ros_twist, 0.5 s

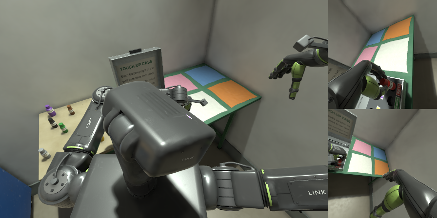R 315 -451 1197, 0 0 -100, 100 0 0, 96, tips 15 -12 123, 21 106 124, 4 106 125, -13 107 122, -28 104 102. L 478 -169 911, 3 -3 -100, -94 33 -3, 13, tips 14 -30 124, 24 -59 125, 6 -57 125, -10 -43 56, -22 -42 51. Base. Camera -129 -58 1497, 73 1 -68, 1 -100 -1

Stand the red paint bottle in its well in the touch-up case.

right_twist: {linear: {x: 0.000, y: 0.000, z: 0.000}, angular: {x: 0.00, y: 0.00, z: 0.00}}
right_gripper: {position: 0.096}
right_thumb: {thumb_x: 0.000, thumb_y: 0.000, thumb_z: 0.000}
right_index: {index_x: 0.000, index_y: 0.000, index_z: 0.000}
right_middle: {middle_x: 0.000, middle_y: 0.000, middle_z: 0.000}
right_ring: {ring_x: 0.000, ring_y: 0.000, ring_z: 0.000}
right_little: {little_x: 0.000, little_y: 0.000, little_z: 0.000}
left_twist: {linear: {x: 0.001, y: 0.006, z: -0.011}, angular: {x: 0.00, y: 0.00, z: 0.00}}
left_gripper: {position: 0.000}
left_thumb: {thumb_x: 0.003, thumb_y: -0.001, thumb_z: 0.000}
left_index: {index_x: 0.000, index_y: 0.000, index_z: 0.000}
left_middle: {middle_x: 0.000, middle_y: 0.000, middle_z: 0.000}
left_ring: {ring_x: 0.000, ring_y: 0.000, ring_z: 0.000}
left_little: {little_x: 0.000, little_y: 0.000, little_z: 0.000}
cmd_vel: {linear: {x: 0.000, y: 0.000}, angular: {z: 0.000}}
